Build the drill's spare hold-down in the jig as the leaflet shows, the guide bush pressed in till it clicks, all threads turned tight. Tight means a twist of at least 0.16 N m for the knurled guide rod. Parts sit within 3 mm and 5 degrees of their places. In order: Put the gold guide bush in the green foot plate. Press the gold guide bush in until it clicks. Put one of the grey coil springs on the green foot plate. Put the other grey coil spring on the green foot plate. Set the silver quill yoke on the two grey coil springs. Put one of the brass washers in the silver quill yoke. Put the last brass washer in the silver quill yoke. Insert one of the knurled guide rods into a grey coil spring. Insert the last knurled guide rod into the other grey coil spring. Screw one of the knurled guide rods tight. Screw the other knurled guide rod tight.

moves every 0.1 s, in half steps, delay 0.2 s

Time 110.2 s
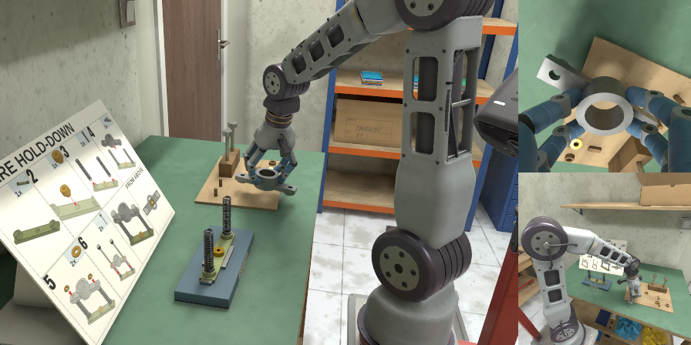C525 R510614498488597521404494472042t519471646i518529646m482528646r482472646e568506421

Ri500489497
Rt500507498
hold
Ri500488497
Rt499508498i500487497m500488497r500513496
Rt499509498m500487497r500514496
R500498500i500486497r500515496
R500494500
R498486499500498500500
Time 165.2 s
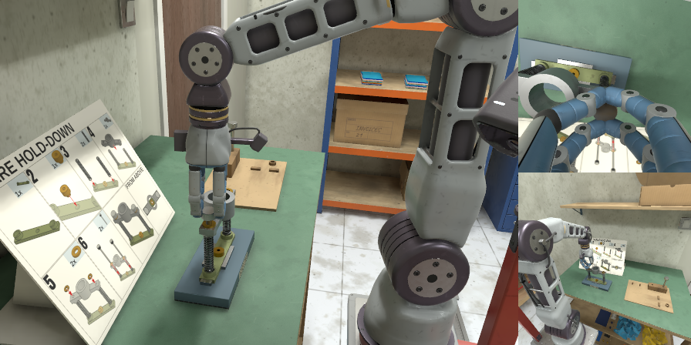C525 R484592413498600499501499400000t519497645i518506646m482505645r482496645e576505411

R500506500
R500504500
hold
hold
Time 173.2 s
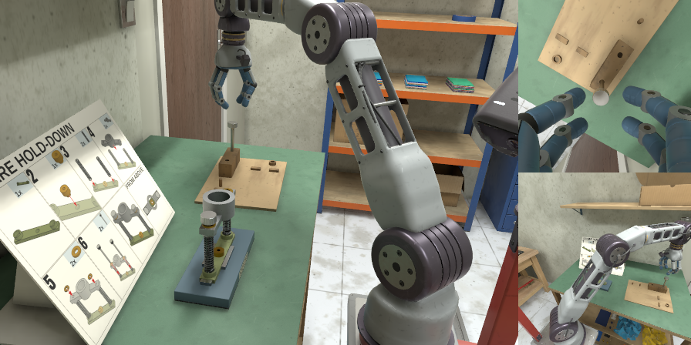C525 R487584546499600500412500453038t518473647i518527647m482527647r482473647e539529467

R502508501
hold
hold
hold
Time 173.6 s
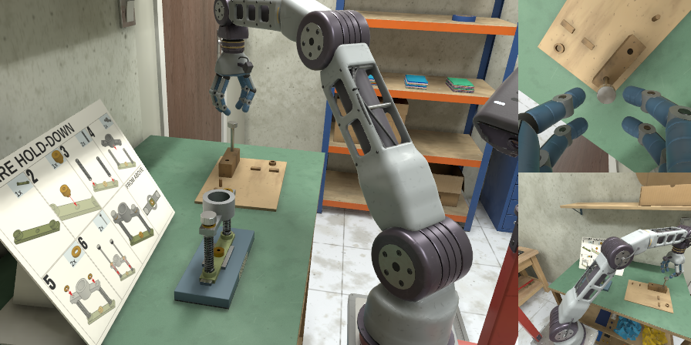C525 R487588548501600500416500446038t518473647i518527647m482527647r482473647e538531469

hold
R499506497t500504500i500496500m500496500r500505500
R499512497t500505500i500494500m500494500r500506500
R499520497t500505500r500506500
R499524497t500505500i500494500m500494500r500506500
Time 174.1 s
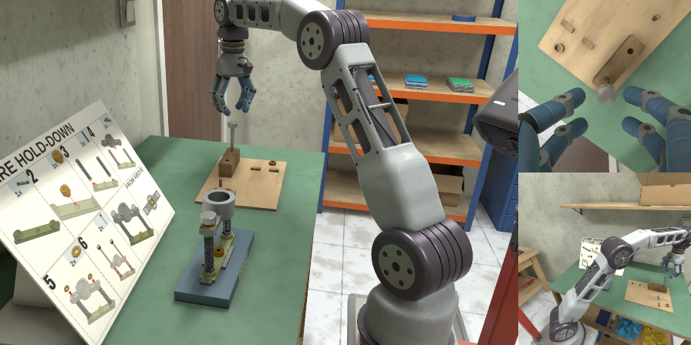C525 R487589548501600500416501446036t518474647i518526647m482526647r482474647e538531469

R499526497t500505499i500493498m500493498r500507498
R501524498t500513495i500481493m500481493r500519493
R500522500t500502499i500498499m500497499r500503499
R500518500t500498502i500504502m500504502r500496502
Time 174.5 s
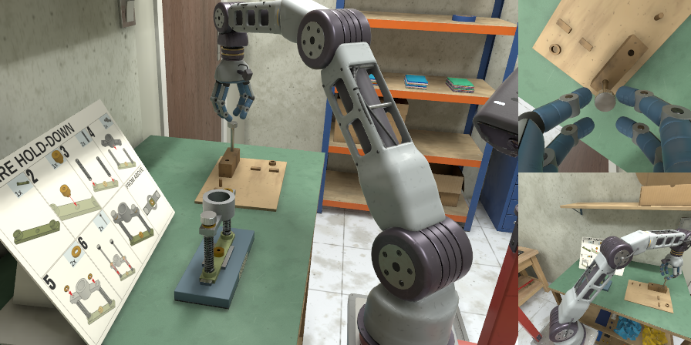C525 R487593548501600500416501446022t518481647i518519647m482519647r482481647e538530469

R500514500t500494503
R500508500
hold
R500502500r500499500
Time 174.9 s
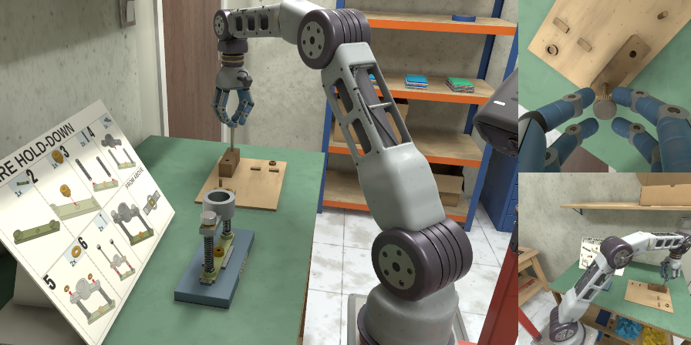C525 R487597548501600500416501446019t518482647i518517646m482517646r482483647e538530469

Rt500504500i500496500m500496500r500504500
Rt500506500i500495500m500495500r500506500
Ri500495500m500495500
Rt500506500i500495500m500494500r500506500
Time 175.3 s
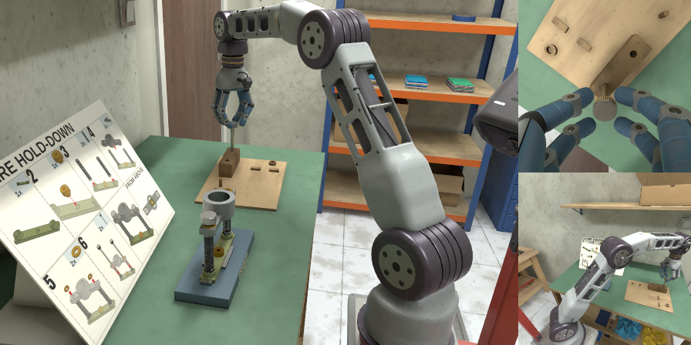C525 R487597548501600500416501446019t518482647i518517647m482517647r482483647e538530469

Rt500505500i500495500m500495500r500506500
Rt500505500i500495500m500494500r500506500
Rt500506500i500494500m500494500r500506500
Rt500502499i500498499m500497499r500503499
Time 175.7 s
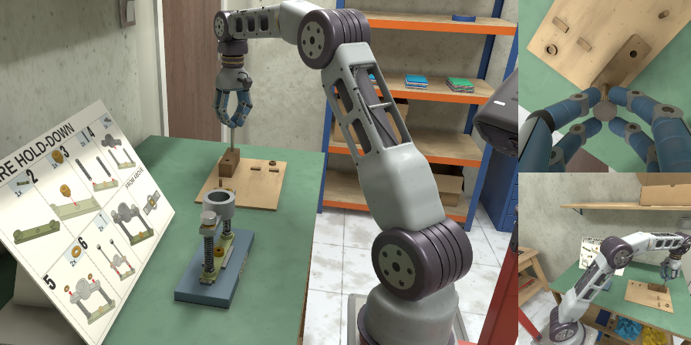C525 R487597548501600500416501446005t518490647i518511647m482511647r482490647e538530469

Rt500515492i500478488m500478488r500522488
R500500500t500528483i500462474m500461473r500539473
Rt500534475i500454462m500454461r500546460
Rt500533476i500456463r500545461
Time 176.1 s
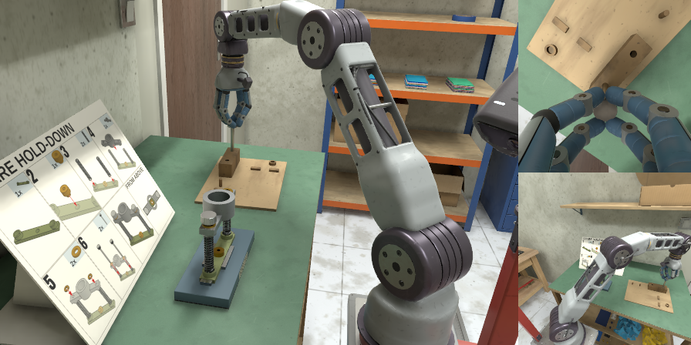C525 R487597548501600500416501446000t518494646i518507646m482507647r482494647e538530469

R500496500r500544462
R500490500t499531477m500456463
R500478500
R500466500
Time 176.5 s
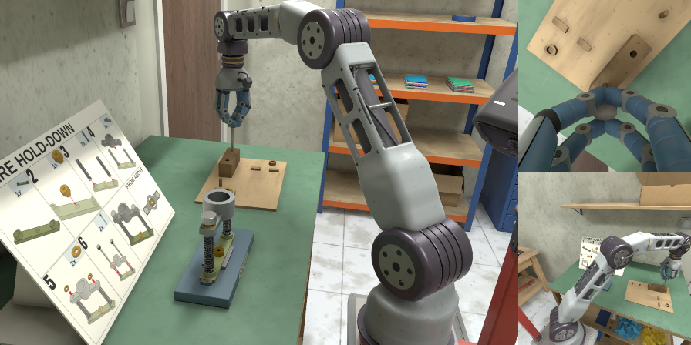C525 R487597548501600500416501446000t519497645i518506645m482505646r482496646e538530469

R500458500i500456464
R500454500
R500460500
R500472500
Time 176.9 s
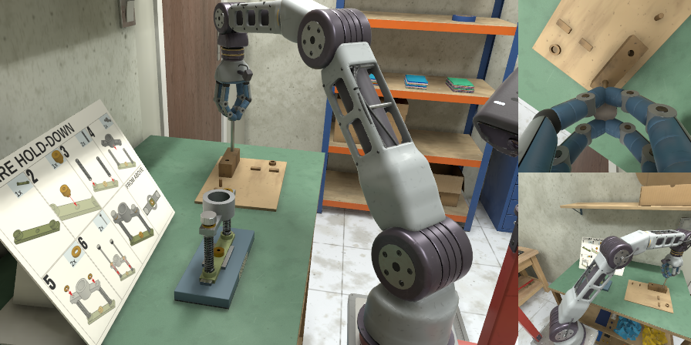C525 R487591548500600500416501446000t519497645i518506645m482505646r482496646e538530468

R500486500
hold
hold
hold
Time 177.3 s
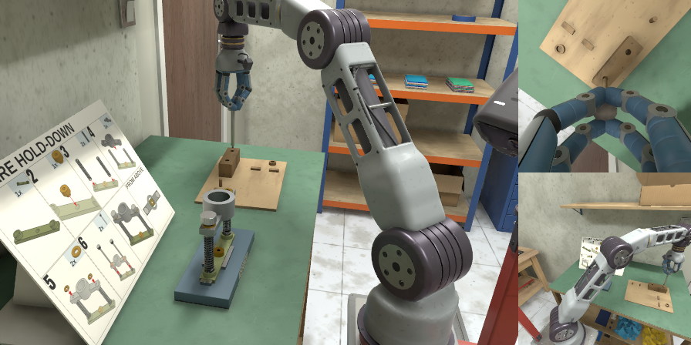C525 R487585548501600500416501446000t519497645i518506645m482505646r482496646e538531469

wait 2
R500494500
R500488500499498502500
R500474493499496502500
R502464479500492500500
R500448450500482500500
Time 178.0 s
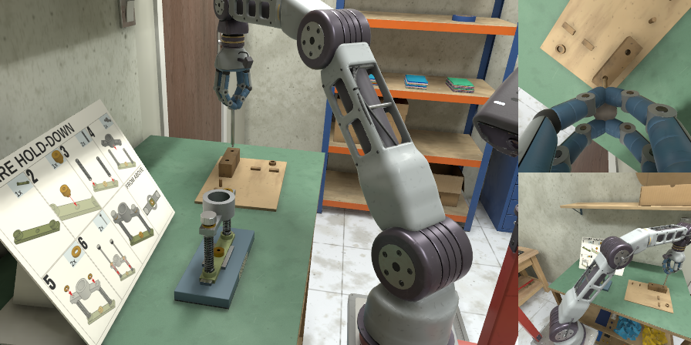C525 R487584547500600500416500446000t519497645i518506645m482505646r482496646e538531469

R501440423500474500500
R502438400500466500500
R503446391500462500500
R505450385500456500500
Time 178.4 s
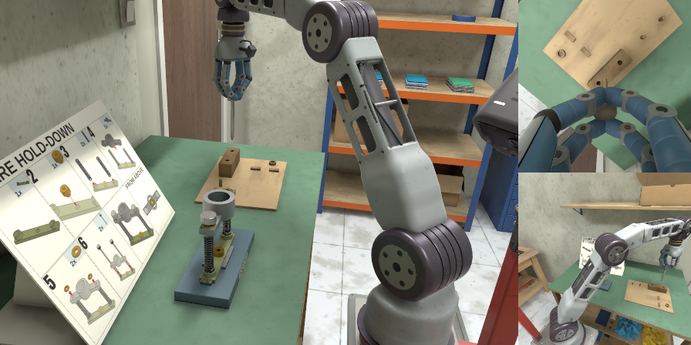C525 R487575539500600500423500437000t519497645i518506645m482505646r482496646e540525462

R503454384498454499500
R502458383498452499500
R502462383497452501500
R503464381497452501500
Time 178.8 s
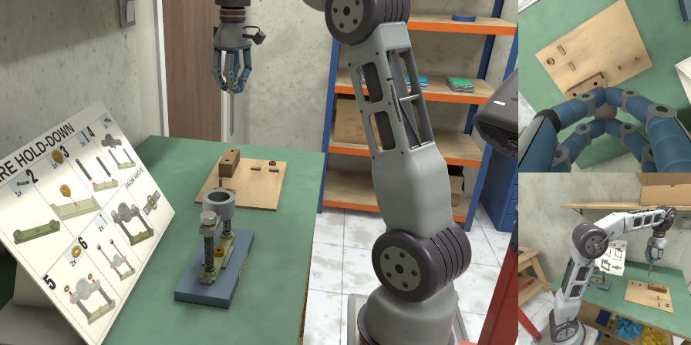C525 R488565516500600501444501417000t519497645i518506645m482505646r482496646e548514444

R504466380498452499500
R504468380500452500500
R504470380500452500500
R504476380497452501500
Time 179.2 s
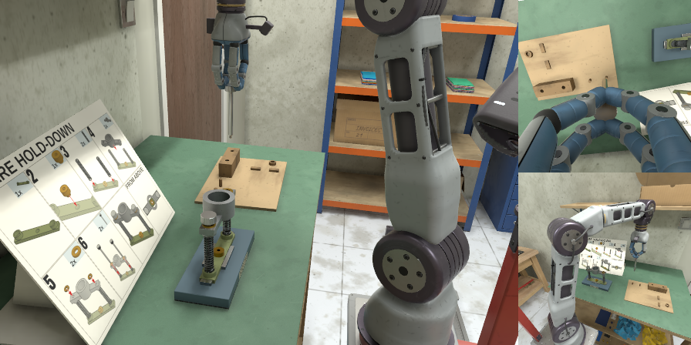C525 R488558492500600500475500403000t519497645i518506645m482505646r482496646e557508428

R502480379497454501500
R503484377498458499500
R502492379498462499500
R503506391498470499500
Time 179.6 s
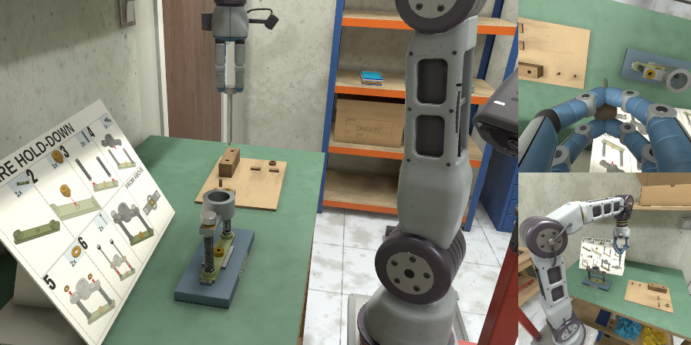C525 R489553468500600500508500400000t519497645i518506645m482505646r482496646e567506416

R503520413497476501500
R501532448497486501500
R500534478
R499526497498498499500
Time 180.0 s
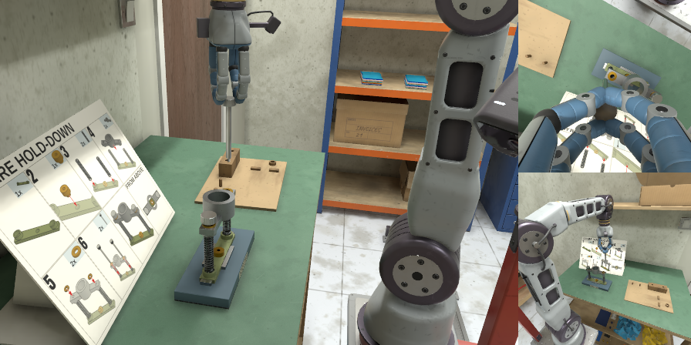C525 R490554446500600500530500405000t519497645i518506645m482505646r482496646e576505411

R500516500
R500508500500500500500
R500502500
hold
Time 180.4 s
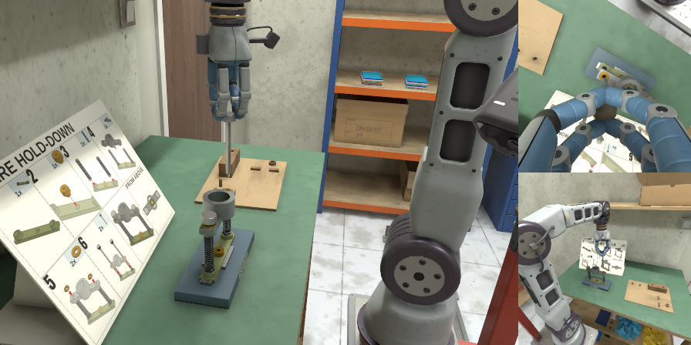C525 R490559443501600500533499406000t519497645i518506645m482505646r482496646e577505410

hold
hold
R499506502
R497516501499500502500
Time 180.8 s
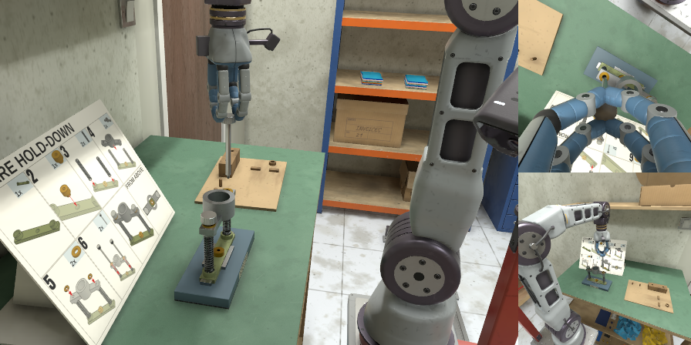C525 R490560443500600500533500406000t519497645i518506645m482505646r482496646e578505410

R497522501
R500522500
R500520500
R500516500
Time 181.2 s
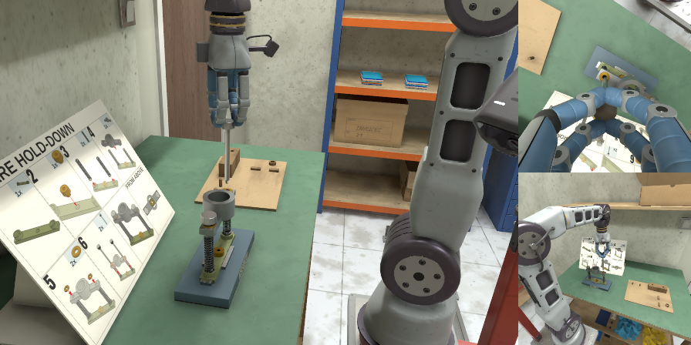C525 R489563443500600499533499406000t519497645i518506645m482505646r482496646e577505410

R500514500
R500512500
R500510500
R500508500
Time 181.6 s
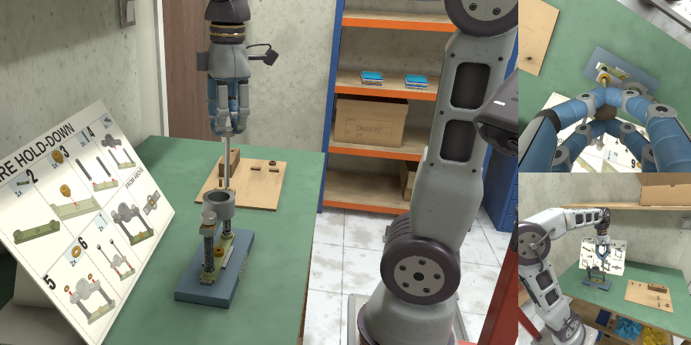C525 R489566443500600499533499406000t519497645i518506645m482505646r482496646e578505410

R500508500
R500508500
R500508500
R500506500
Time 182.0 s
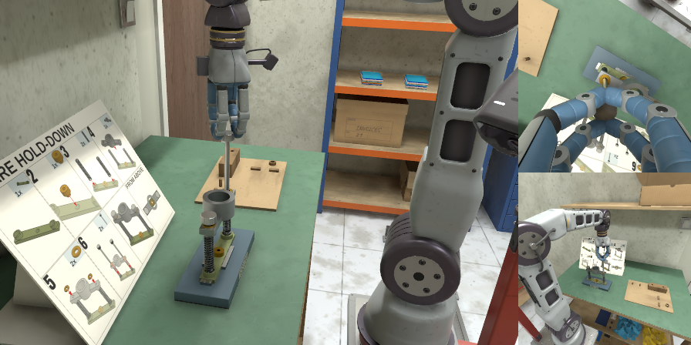C525 R489568443500600499533499406000t519497645i518506645m482505646r482496646e578505410

R500504500
hold
hold
hold
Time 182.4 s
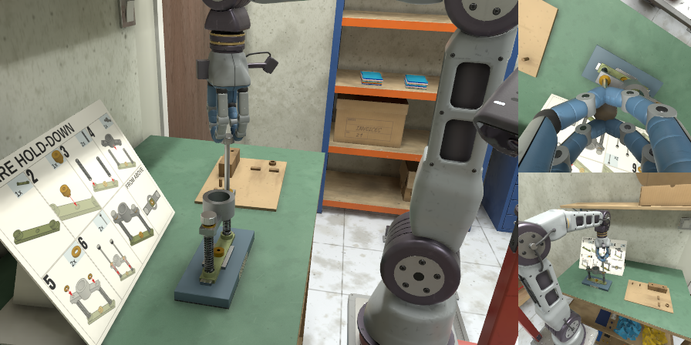C525 R489570443500600499533499406000t519497645i518506645m482505646r482496646e578505410

R500504500
R500512500
R500520500
R500526500
R500534500
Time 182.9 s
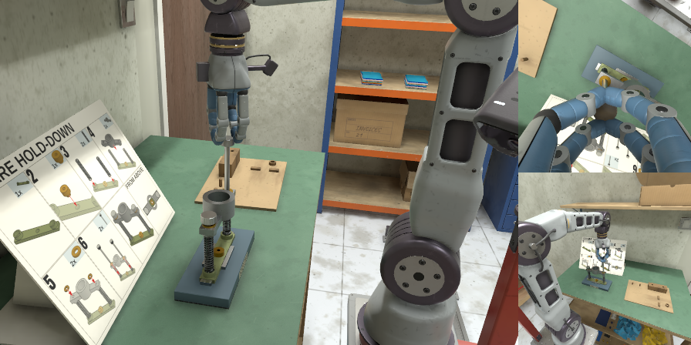C525 R489571443500600499533499406000t519497645i518506645m482505646r482496646e578505410

R500540500
R500546500
R500546500
R501544498
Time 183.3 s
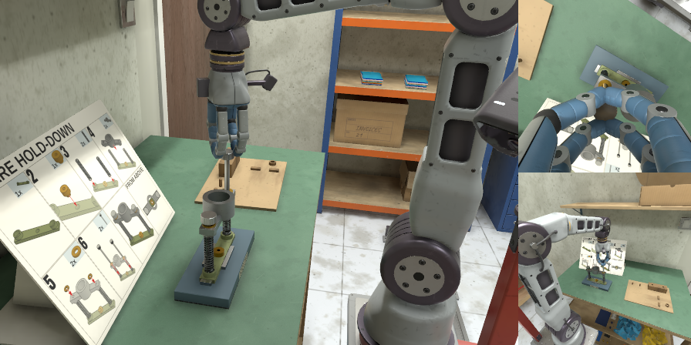C525 R489578443500600499533499406000t519497645i518506645m482505646r482496646e577505410

R500538500
R502530501
R502524501
R501516498
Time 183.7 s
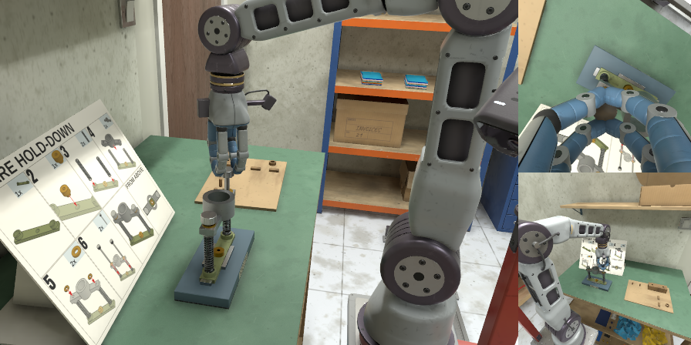C525 R489587443500600499533499406000t519497645i518506645m482505646r482496646e576505411

R498510499
hold
hold
hold
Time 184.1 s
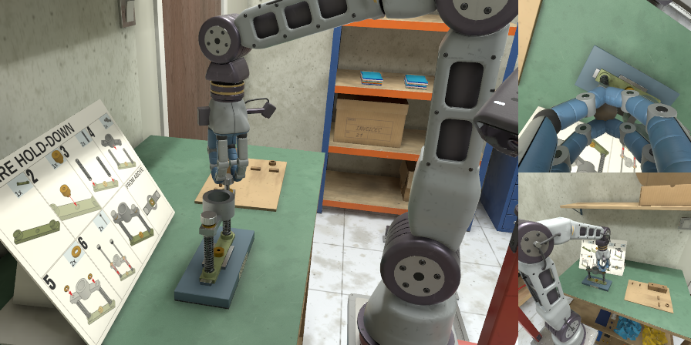C525 R489590443500600499533499406000t519497645i518506645m482505646r482496646e575505411

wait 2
R502502501
R502506501501500503500
R504510501
R503510499501500503500
R502510501
R500510500
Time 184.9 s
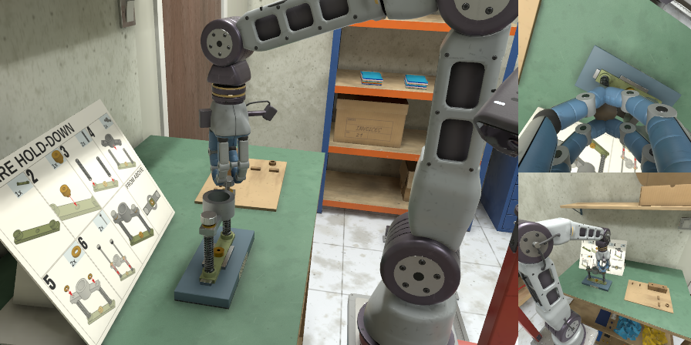C525 R490591443499600500533500406000t519497645i518506645m482505646r482496646e576505411

R500508500
R500506500
hold
hold
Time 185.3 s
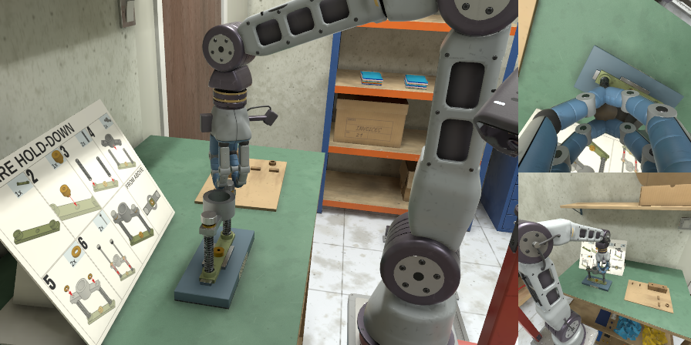C525 R490593443498600500533500406000t519497645i518506645m482505646r482496646e576505411

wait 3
R500502500500548500500
R500502500500596500500
R502502501500624500500
R502502501500626500500
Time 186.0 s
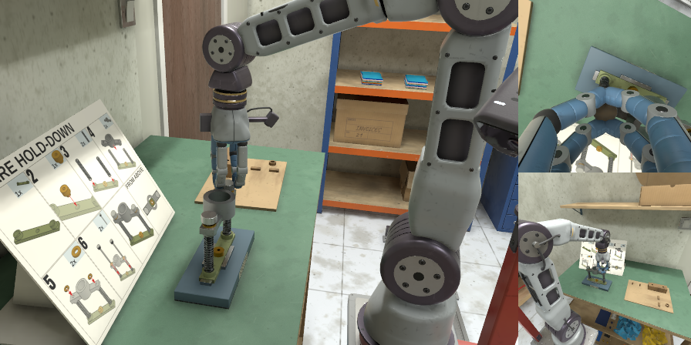C525 R490594443498600500513500401000t519497645i518506645m482505646r482496646e576505411

R500502500502626501500
R500502500502626501500
R500502500500628500500
R500502500500626500500
